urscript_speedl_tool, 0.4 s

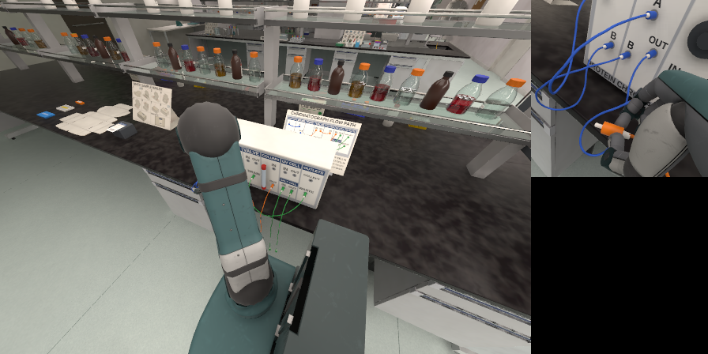R -240 655 534, -43 90 11, 10 -8 99, 1, tips 18 35 106, 19 57 108, 7 45 63. Base. Head -66 46. Camera 1559, 0 72 70, 100 0 0

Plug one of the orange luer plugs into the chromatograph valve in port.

speedl(in_tool([0.028, 0.016, -0.124, 0.07, 0.48, 0.94]), a=5)
rq_move(255)
set_thumb([0.000, 0.000, 0.000])
set_index([0.000, 0.000, 0.000])
set_middle([0.000, 0.000, 0.000])
set_base([0.000, 0.000, 0.000])
set_head([0.00, 0.00])
